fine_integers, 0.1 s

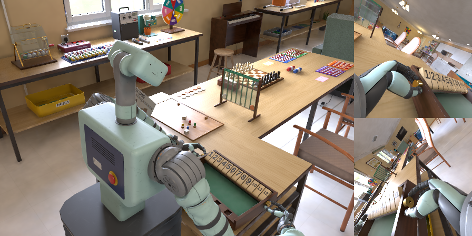R 478 -313 44, 10 99 -1, 93 -10 -34, 16, tips 5 19 105, 20 58 105, 6 38 59. L 521 108 46, -10 -97 -21, -100 10 -1, 15, tips 13 -24 104, 20 -52 105, 5 -52 106. Base. Camera -421 -702 973, 59 63 -50, 73 -68 1
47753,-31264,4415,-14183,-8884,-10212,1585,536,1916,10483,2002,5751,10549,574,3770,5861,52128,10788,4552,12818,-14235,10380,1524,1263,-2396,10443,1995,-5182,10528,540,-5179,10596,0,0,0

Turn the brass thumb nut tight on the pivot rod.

47756,-31251,4419,-14184,-8885,-10209,546,-63,2716,10383,2702,5050,10449,574,3768,5782,52116,10809,4543,12801,-14248,10367,25,1266,-3682,10049,1851,-4508,10309,435,-4715,10427,-1,0,0
